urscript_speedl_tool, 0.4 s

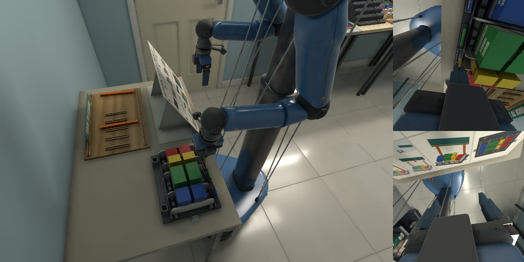R 44 609 873, 0 100 0, -26 0 97, 94. L 48 667 468, -6 98 17, -96 -1 -28, 3. Base. Camera 762, 2 76 66, 100 -3 0

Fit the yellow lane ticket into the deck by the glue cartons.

speedl(in_tool([0.000, 0.000, 0.000, 0.00, 0.00, 0.00]), a=5) # right
rq_move(1) # right
speedl(in_tool([0.016, -0.004, 0.064, 0.01, 0.01, 0.00]), a=5) # left
rq_move(255) # left
set_base([0.000, 0.000, 0.000])
